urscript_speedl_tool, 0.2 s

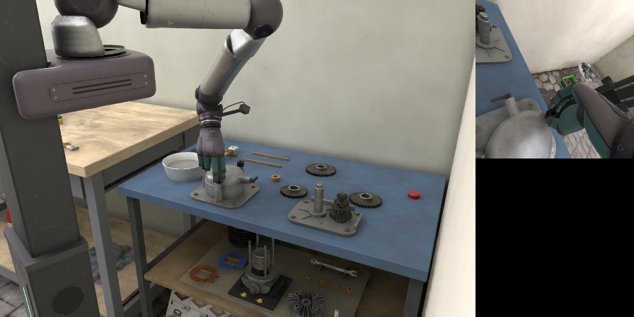R -62 483 1041, 0 100 1, 9 1 -100, 13, tips 14 32 124, 25 59 125, 6 61 125, -10 43 56, -22 42 51. Base. Camera 572, -1 38 92, 100 1 0

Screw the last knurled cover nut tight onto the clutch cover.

speedl(in_tool([-0.001, 0.004, -0.004, 0.01, 0.00, 1.98]), a=5)
rq_move(255)
set_thumb([0.000, 0.000, 0.000])
set_index([0.000, 0.000, 0.000])
set_middle([0.000, 0.000, 0.000])
set_ring([0.000, 0.000, 0.000])
set_little([0.000, 0.000, 0.000])
set_base([0.000, 0.000, 0.00])
